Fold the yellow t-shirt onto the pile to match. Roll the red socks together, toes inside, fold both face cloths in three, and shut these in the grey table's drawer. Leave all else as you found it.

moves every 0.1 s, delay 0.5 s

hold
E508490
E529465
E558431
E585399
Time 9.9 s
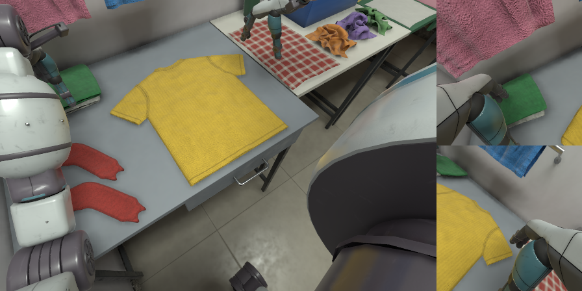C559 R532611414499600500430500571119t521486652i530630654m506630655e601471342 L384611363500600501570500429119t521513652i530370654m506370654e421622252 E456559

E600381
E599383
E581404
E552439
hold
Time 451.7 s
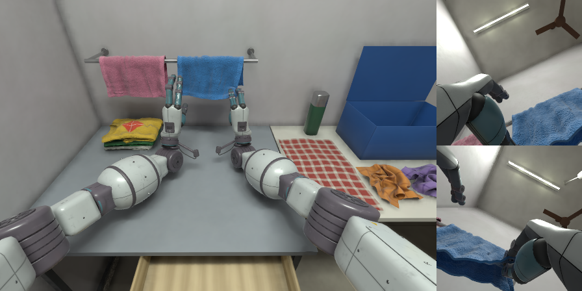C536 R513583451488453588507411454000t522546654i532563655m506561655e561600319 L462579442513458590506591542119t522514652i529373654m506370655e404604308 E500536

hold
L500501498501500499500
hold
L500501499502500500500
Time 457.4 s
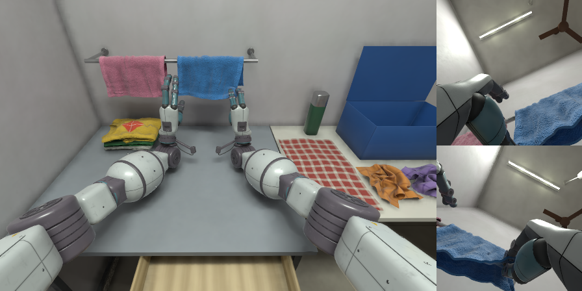C536 R513583451488453588507411454000t522546654i532563655m506561655e561600319 L458580448513450586507587550119t522514652i529372654m506370655e417601314 E500536

L499493504
L499494502
hold
hold
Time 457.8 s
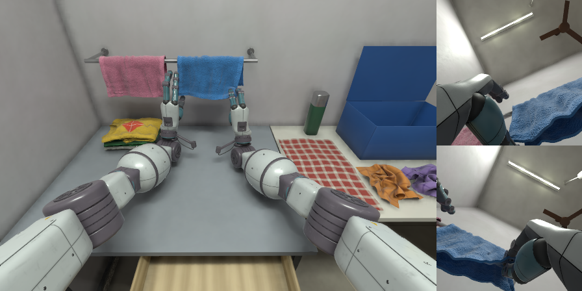C536 R513583451488453588507411454000t522546654i532563655m506561655e561600319 L457578454513447584508585552119t522514652i529372654m506370655e433595320 E500536

hold
hold
hold
hold
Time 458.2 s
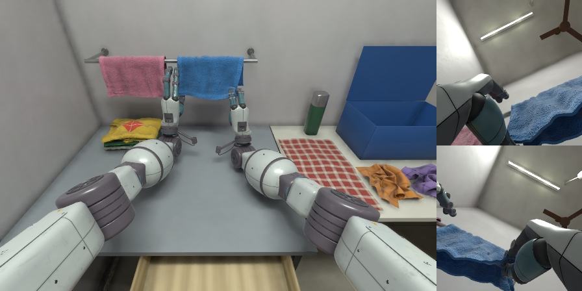C536 R513583451488453588507412454000t522546654i532563655m506561655e561600319 L458575456512447584508585553119t522514652i529372654m506370655e436593322 E500536

hold
hold
hold
hold
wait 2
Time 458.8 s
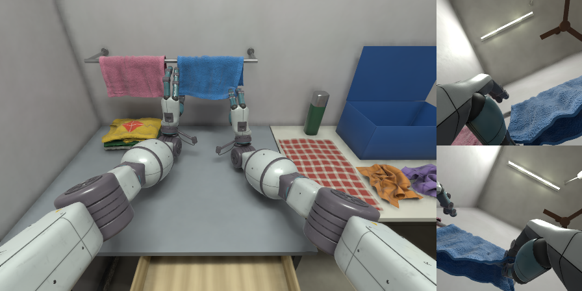C536 R513583451488453588507412454000t522546654i532563655m506561655e561600319 L458575456512447584508585553119t522514652i529372654m506370655e436593322 E500536

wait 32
L499498499
L498496497
L497495495
L498496494
L499496492e475503493
L500496490e473503492
L500495488499501501500e469504492
L501495487498500501500
L501494487498500500500
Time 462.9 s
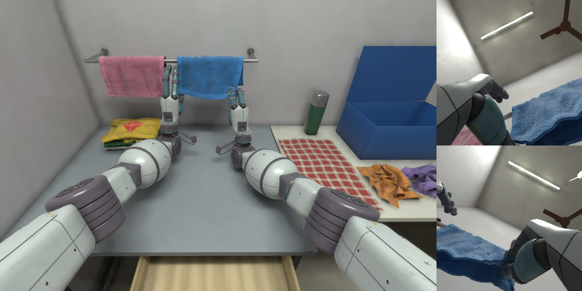C536 R513583451488453588507411454000t522546654i532563655m506561655e561600319 L457573455511447584508585553119t522514652i529372654m506370655e431594321 E500536

L502495488498500500500
L502494491498501501500
L503493492498501501500
L502494494498500501500
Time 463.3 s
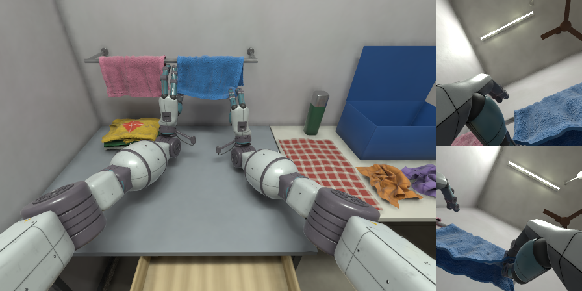C536 R513583451488453588507411454000t522546654i532563655m506561655e561600319 L457572452512448584507585552119t522514652i529372654m506370655e420596318 E500536

L502495495498500500500
hold
L501499498
hold
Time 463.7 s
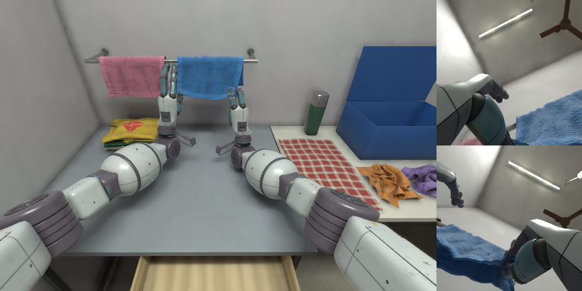C536 R513583451488453588507412454000t522546654i532563655m506561655e561600319 L458569447512451586507587549119t522514652i529372654m506370655e410598314 E500536

L500500500
hold
hold
hold
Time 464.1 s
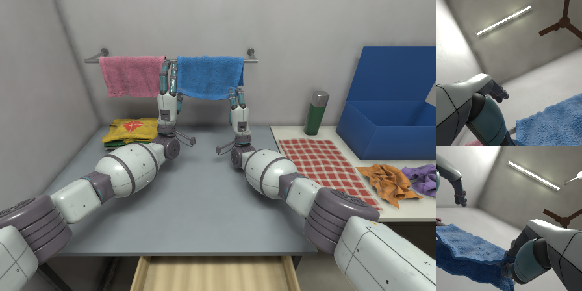C536 R513583451488453588507412454000t522546654i532563655m506561655e561600319 L458567445512453587507588546119t522514652i529372654m506370655e405599312 E500536

hold
hold
hold
hold
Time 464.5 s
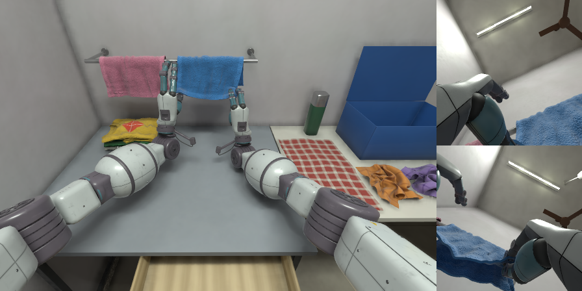C536 R513583451488453588507412454000t522546654i532563655m506561655e561600319 L458567445512453587507588547119t522514652i529372654m506370655e405599311 E500536

hold
hold
hold
hold
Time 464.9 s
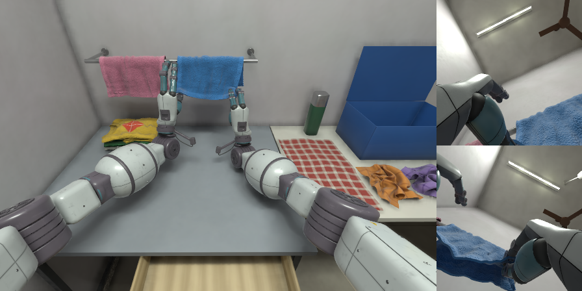C536 R513583451488453588507411454000t522546654i532563655m506561655e561600319 L459567445512453587507588547119t522514652i529372654m506370655e405599311 E500536

hold
hold
hold
hold
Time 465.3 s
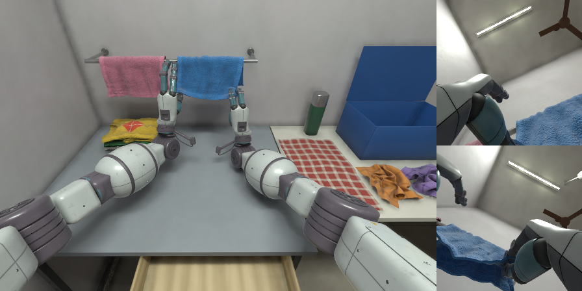C536 R513583451488453588507411454000t522546654i532563655m506561655e561600319 L459567445512453587507588547119t522514652i529372654m506370655e405599311 E500536

hold
hold
hold
hold
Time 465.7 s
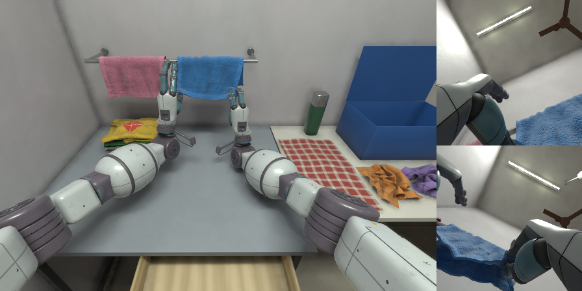C536 R513583451488453588507411454000t522546654i532563655m506561655e561600319 L459567445512453587507588547119t522514652i529372654m506370655e405599311 E500536

hold
hold
hold
hold
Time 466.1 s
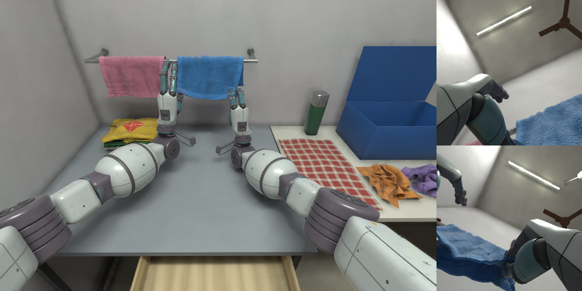C536 R513583451488453588507411454000t522546654i532563655m506561655e561600319 L459567445512453587507588547119t522514652i529372654m506370655e405599311 E500536

hold
hold
hold
hold
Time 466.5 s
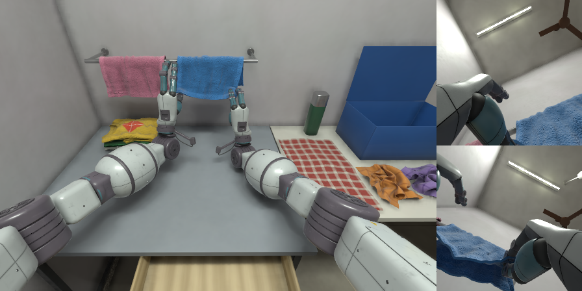C536 R513583451488453588507411454000t522546654i532563655m506561655e561600319 L459567445512453587507588547119t522514652i529372654m506370655e405599311 E500536

hold
hold
hold
hold
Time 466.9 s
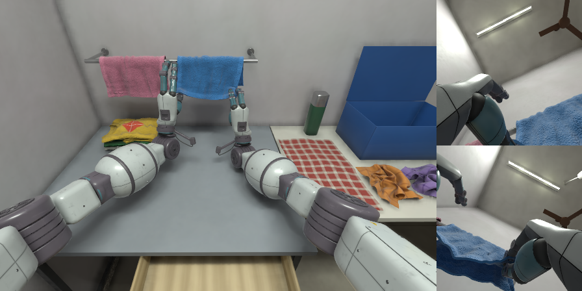C536 R513583451488453588507412454000t522546654i532563655m506561655e561600319 L459567445512453587507588547119t522514652i529372654m506370655e405599311 E500536

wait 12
Lt500492501i500502500m500502499
Lt500490501i500505500m500505499
Lt499490501i500504500
Lt499493501i501499499m500505500
Lt500493500i501496498m500506500
Lt500494500i501495498m500506500
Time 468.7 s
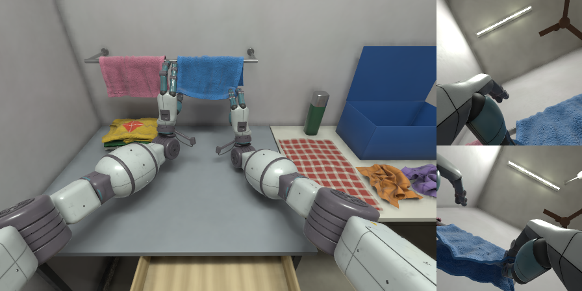C536 R513583451488453588507411454000t522546654i532563655m506561655e561600319 L459567445512453587507588547119t522514652i529372654m506370655e405599311 E500536

Lt500495500i500490497m500506500
Lt500494500m500506500
Lt500494500m500506500
Lm500506500
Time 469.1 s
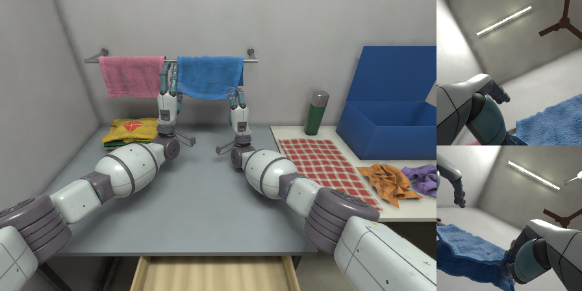C536 R513583451488453588507412454000t522546654i532563655m506561655e561600319 L459567445512453587507588547101t521501653i530382657m506377654e405599311 E500536

Lt500496500m500505500
Lt500496500m500505500
Lt500496500m500505500
Lt500496500m500505500
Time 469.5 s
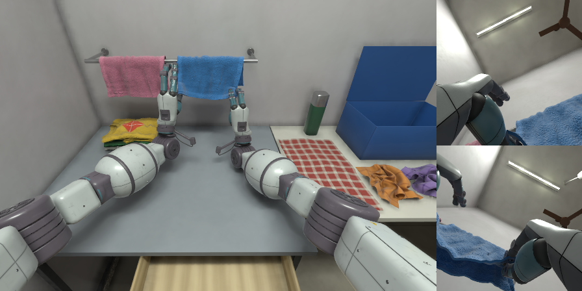C536 R513583451488453588507412454000t522546654i532563655m506561655e561600319 L459567445512453587507588547093t521495653i530377656m506384654e405599311 E500536

Lt500496500m500505500
Lm500505500
Lt500497500m500505500
Lm500505500
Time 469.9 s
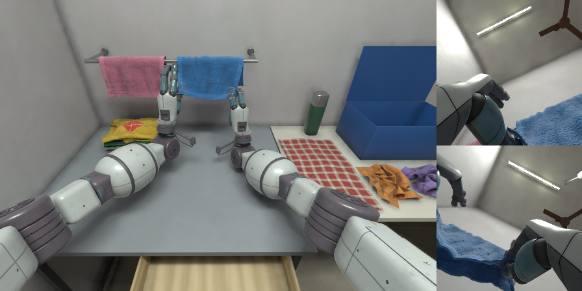C536 R513583451488453588507411454000t522546654i532563655m506561655e561600319 L459567445512453587507588547086t522489653i530377655m506390654e405599311 E500536

Lt500498500m500505500
Lt500498500m500505500
Lt500498500m500505500
Lt500498500m500505500
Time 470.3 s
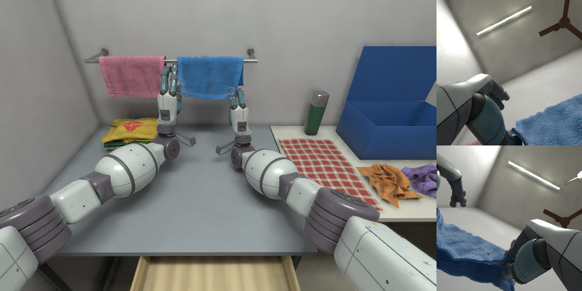C536 R513583451488453588507411454000t522546654i532563655m506561655e561600319 L459567445512453587507588547078t522486653i530377655m506396654e405599311 E500536

Lt500498500m500504500
Lt500498500m500504500
Lt500498500m500504500
Lt500498500m500504500
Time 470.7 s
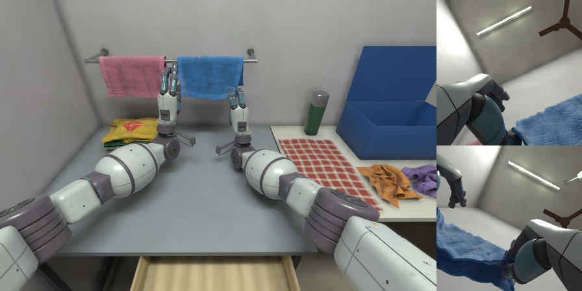C536 R513583451488453588507411454000t522546654i532563655m506561655e561600319 L459567445512453587507588547073t522483653i530377655m506402654e405599311 E500536

Lt500498500m500504500
Lt500498500m500504500
Lt500498500m500504500
Lt500498500m500504500
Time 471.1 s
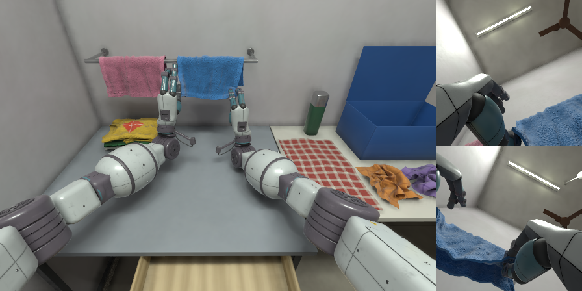C536 R513583451488453588507411454000t522546654i532563655m506561655e561600319 L459567445512453587507588547069t522481653i530377655m506408654e405599311 E500536

Lt500498500m500504500
Lt500498500m500504500
Lt500498500m500504500
Lt500498500m500504500
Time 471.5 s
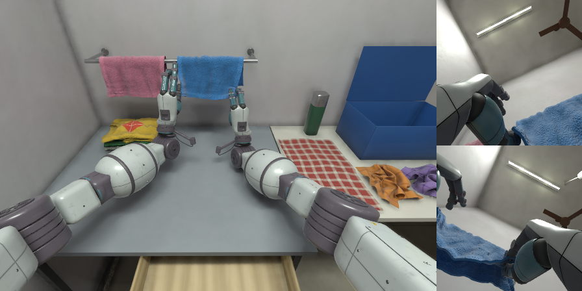C536 R513583451488453588507411454000t522546654i532563655m506561655e561600319 L459567445512453587507588547064t522479653i530377655m506413654e405599311 E500536

Lt500498500m500504500
Lt500498500m500504500
Lt500498500m500504500
Lt500498500m500504500
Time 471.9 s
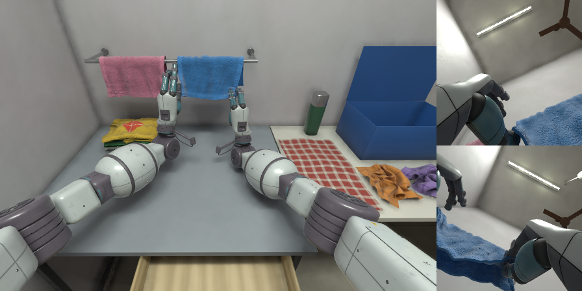C536 R513583451488453588507411454000t522546654i532563655m506561655e561600319 L459567445512453587507588547059t522477653i530377655m506418654e405599311 E500536

Lt500498500m499504500
Lt500498500m499504500
Lt500498500m500504500
Lt500498500m500505500
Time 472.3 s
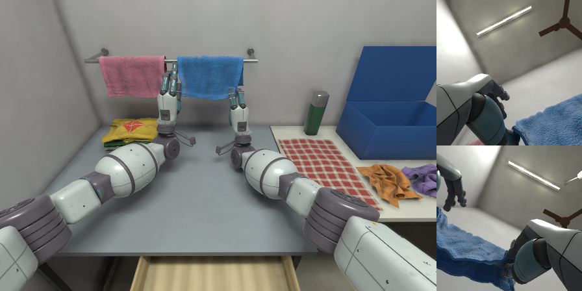C536 R513583451488453588507411454000t522546654i532563655m506561655e561600319 L459567445512453587507588547055t522475653i530377655m506423654e405599311 E500536

Lt500498500m500505500
Lt500497500m500505500
Lm500505500
Lt500497500m500505500
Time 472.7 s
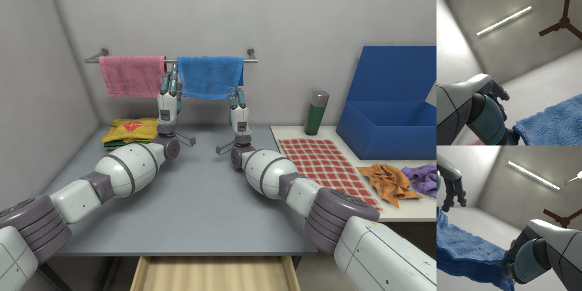C536 R513583451488453588507411454000t522546654i532563655m506561655e561600319 L459567445512453587507588547051t522473653i530377655m505427654e405599311 E500536

Lt500497500m500505500
Lm500504500
Lt500497500
Lt499497500
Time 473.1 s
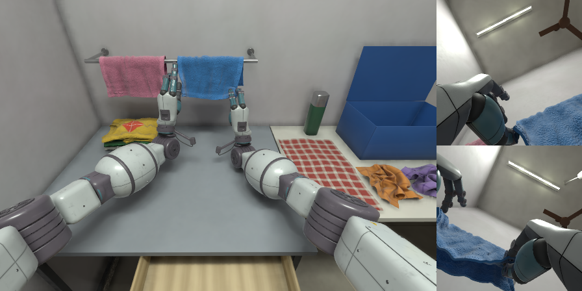C536 R513583451488453588507411454000t522546654i532563655m506561655e561600319 L459567445512453587507588547045t522471653i530376655m506433654e405599311 E500536

hold
L500501501t500497500
L500502502t500497500
L501502502t500497500
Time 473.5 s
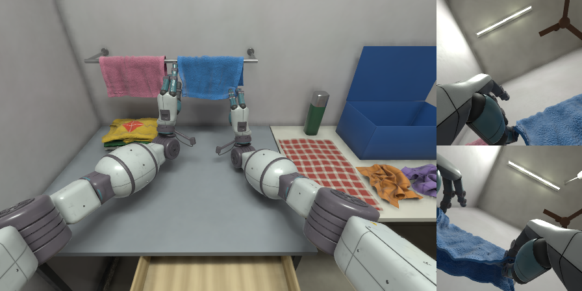C536 R513583451488453588507412454000t522546654i532563655m506561655e561600319 L459567445512453587507588547039t522468653i530376655m506439654e405599311 E500536

L501502501t500497500
L501502501t500497500
L500503501t500497500m500497500
L500502502499500500500t500497500m500496500
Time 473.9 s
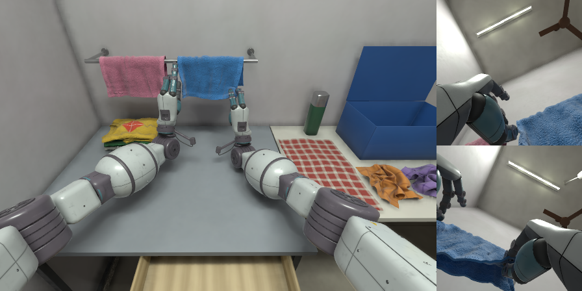C536 R513583451488453588507412454000t522546654i532563655m506561655e561600319 L458568445512453587507588547036t521464653i530376655m506439654e405599312 E500536

L500502502t500497500
L500502502t500497500
L500503501t500497500
L500503501t500497500
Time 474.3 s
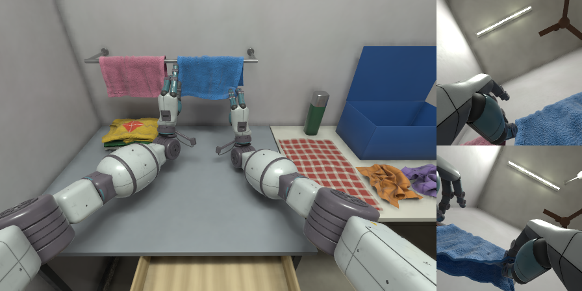C536 R513583451488453588507411454000t522546654i532563655m506561655e561600319 L459569446512453587507588547032t522460653i530376655m506439654e407599312 E500536

L500502501
L501502502t499497500
hold
L501502502t500497500
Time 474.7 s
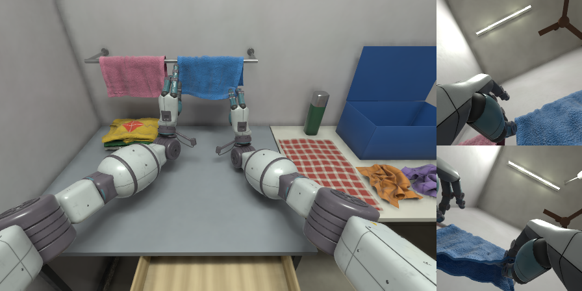C536 R513583451488453588507412454000t522546654i532563655m506561655e561600319 L459569447512454588507589546031t522457653i530376655m506436654e407599312 E500536

L500502502t500497500
L500503502t500497500
Lt500497500
L501502501t500501500i500496499
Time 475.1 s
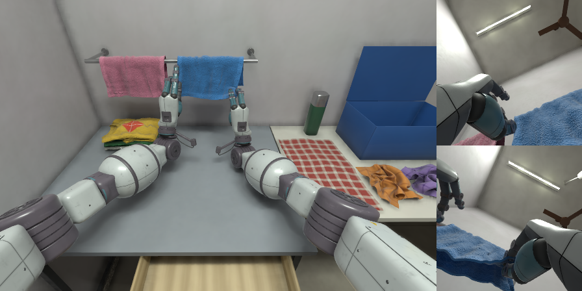C536 R513583451488453588507411454000t522546654i532563655m506561655e561600319 L459570447512454588507589546028t521454653i530376655m506436654e408599312 E500536

L501502501499500500500t500497498i500499500m500502499
L501503502t500501500i500498499m501500500
Lt500498500i500502500m501500500
L500502501t500501501i500503500m500499501
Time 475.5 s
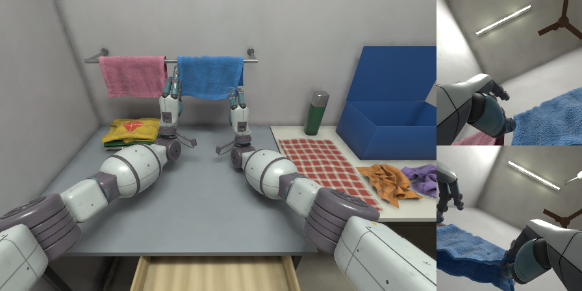C536 R513583451488453588507411454000t522546654i532563655m506561655e561600319 L459571448512454588507589546024t521451653i530376655m506436654e409599313 E500536

L500502501t500498500i500504499
L500503502t500499500i500504500
Li500504500
L501502502i500505500
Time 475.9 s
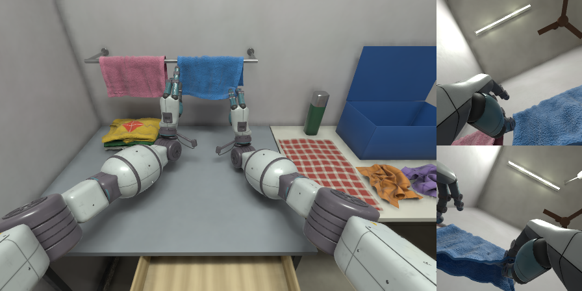C536 R513583451488453588507412454000t522546654i532563655m506561655e561600319 L459572448512454588507589545023t521450653i530375655m506436654e410600313 E500536

L501502501
L501503501i500504499
L500503501499500501500i500505500
L500503502i500506500
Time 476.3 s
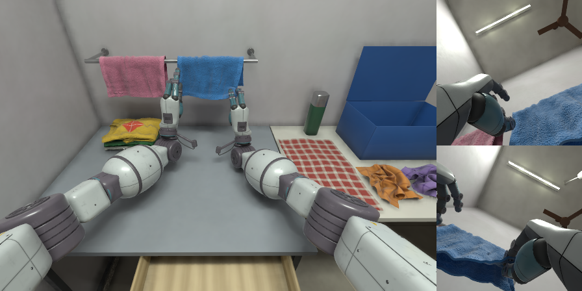C536 R513583451488453588507411454000t522546654i532563655m506561655e561600319 L459573449512454588507589545020t522449653i530380655m506435655e411600313 E500536

L500502502i500507500
L501502502t500502500
L501502501i500506500
L501503501i500506500
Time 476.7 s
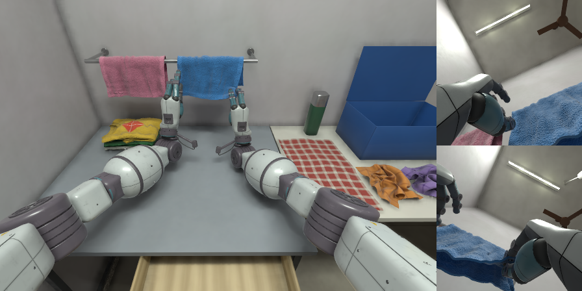C536 R513583451488453588507411454000t522546654i532563655m506561655e561600319 L460574449512454588507589545017t522449653i529386654m506435655e412600314 E500536

L500503501t500502500i500506500
L500503502t500502500i500505500
L500503502i500505500
L501503501t500502500i500505500e501497502
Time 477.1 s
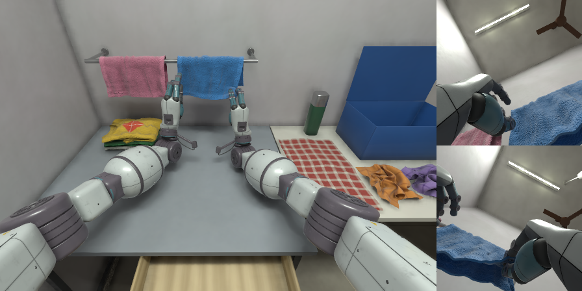C536 R513583451488453588507411454000t522546654i532563655m506561655e561600319 L460575450513455588506589545014t522449653i529393654m506435655e413600314 E500536

L500503501i500505500
L499502501i501505500
L500503502t500502500i501505500
L501503502499500500500i500504500
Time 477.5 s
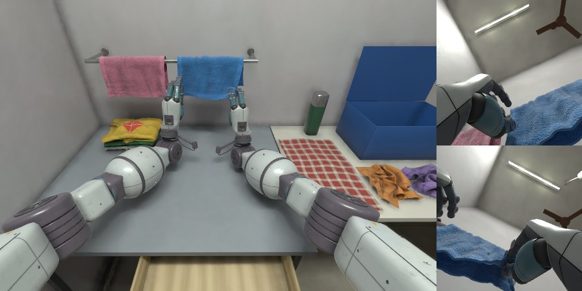C536 R513583451488453588507411454000t522546654i532563655m506561655e561600319 L460576451513455588506589545013t521452653i529400654m506435655e414600314 E500536

L501503502i500504500
L500503501t500501500i500504500
L500503501t500501500i500504500
Li500504500
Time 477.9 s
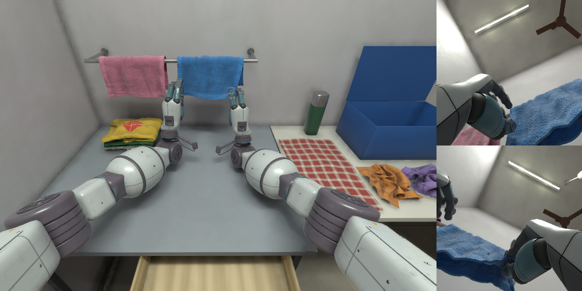C536 R513583451488453588507412454000t522546654i532563655m506561655e561600319 L460577451513455588506589545012t521453653i530406654m506435655e415599315 E500536

Li500504500
Lt500501500i500504500
Li500504500
Li500504500
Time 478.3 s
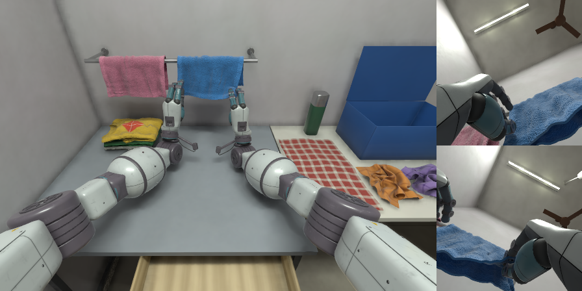C536 R513583451488453588507412454000t522546654i532563655m506561655e561600319 L460578452513456589506590544011t521455653i530412654m506435655e416599315 E500536

Li500504500
Li500504500
Li500504500
Li500504500
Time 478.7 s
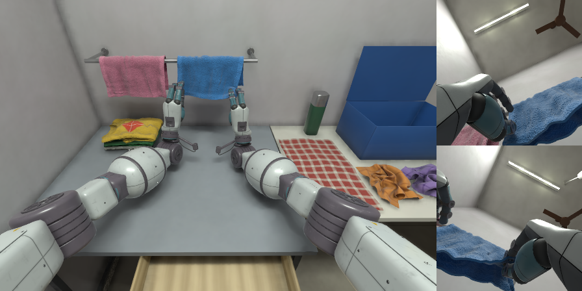C536 R513583451488453588507411454000t522546654i532563655m506561655e561600319 L460579452513456589506590544009t521456653i530416654m506435655e416599315 E500536

Li500504500
Li500504500
Li500504500
Li500504500
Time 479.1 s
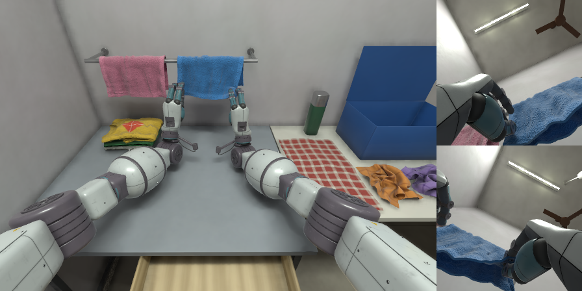C536 R513583451488453588507411454000t522546654i532563655m506561655e561600319 L460579452513456589506590544007t521456653i530421654m506435655e416599315 E500536

Li500505500
L500500499t500499500i500501500m500493499
L500499496t500503500i500496500m500490499
L500499493499500500500t500506500i500491500m500487500
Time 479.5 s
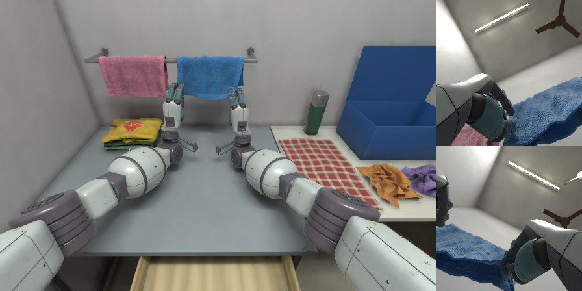C536 R513583451488453588507411454000t522546654i532563655m506561655e561600319 L460579452513456589506590544005t521456653i530426654m506435655e416599315 E500536

L500498490t500510500i500489500m500488500
L499497489499500500500t500511500i500489500m500488500
L500496489t501512500i500489500m500489500
L500496490t501512500i500489500m500489500
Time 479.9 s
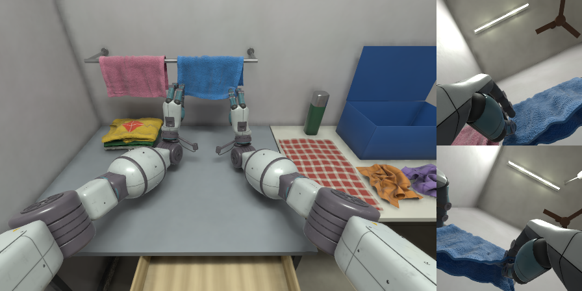C536 R513583451488453588507411454000t522546654i532563655m506561655e561600319 L460579452513456589506590544004t521456653i530430654m506432654e416599315 E500536

L500498490t500512500i500489500m500489500
L499500491t500512500i500489500m500489500
L499501493t500512500i500489500m500489500
Lt500511500i500489500m500489500
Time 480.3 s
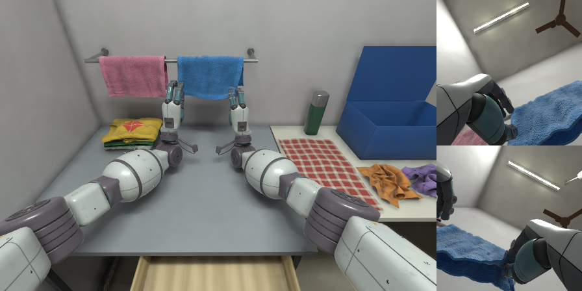C536 R513583451488453588507412454000t522546654i532563655m506561655e561600319 L460578448513457590506590542029t521467653i530417654m506417654e410601312 E500536

L500500499t500511500i500488500m500489500
Lt500511500i500488500m500488500
L499501499t500512500i500489500m500488500
Lt500512500i500489500m500489500
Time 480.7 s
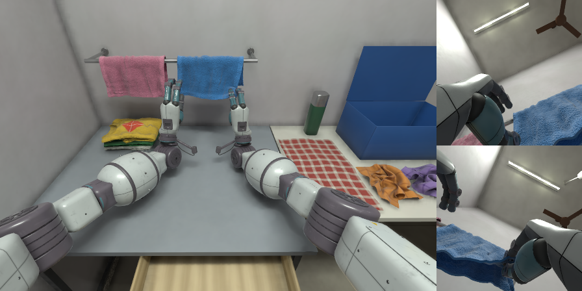C536 R513583451488453588507412454000t522546654i532563655m506561655e561600319 L460577444513457590506590542057t521481653i530404654m506403654e405602310 E500536

L499501499t500512500i500489500m500489500
L500500499t500511499m500489500
L500501499t500510499i500491499m500489500
L499501499
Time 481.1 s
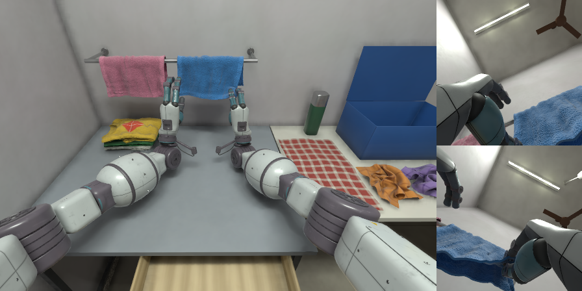C536 R513583451488453588507411454000t522546654i532563655m506561655e561600319 L460577443513457589506590542085t521494653i530389655m506389654e404603309 E500536

L499501499
L499500498
hold
L499501499
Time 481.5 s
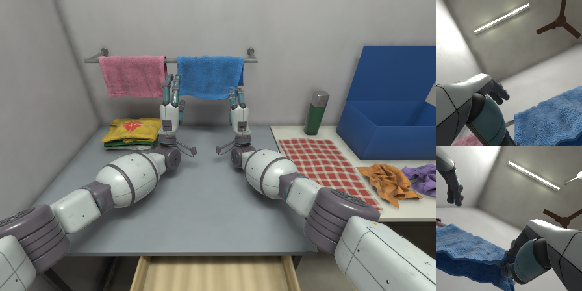C536 R513583451488453588507411454000t522546654i532563655m506561655e561600319 L460577443513457589506590542113t521509653i530376655m506375654e404603309 E500536

L499501499501500500500
L499502499
hold
L499501499
